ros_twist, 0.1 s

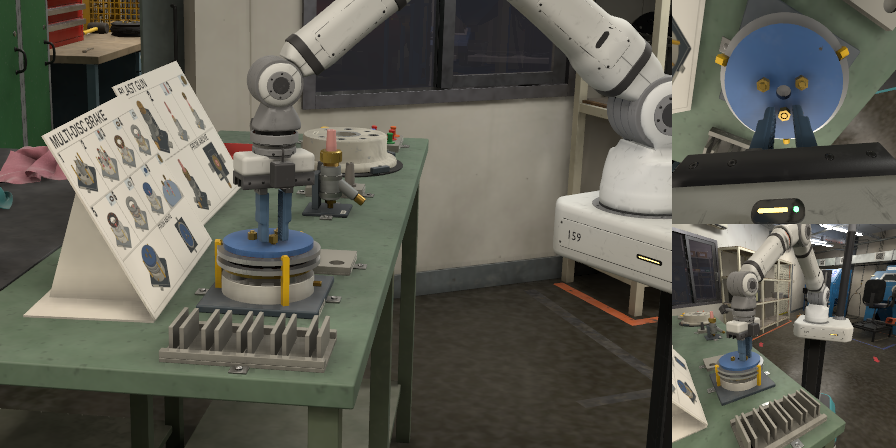R 653 -184 108, 1 -1 -100, -99 17 -1, 20. Base. Camera 1468 1197 545, -54 -80 -25, -83 55 2

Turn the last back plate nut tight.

twist: {linear: {x: -0.001, y: 0.000, z: 0.000}, angular: {x: -0.02, y: -0.03, z: 1.78}}
gripper: {position: 0.020}
cmd_vel: {linear: {x: 0.000, y: 0.000}, angular: {z: 0.00}}
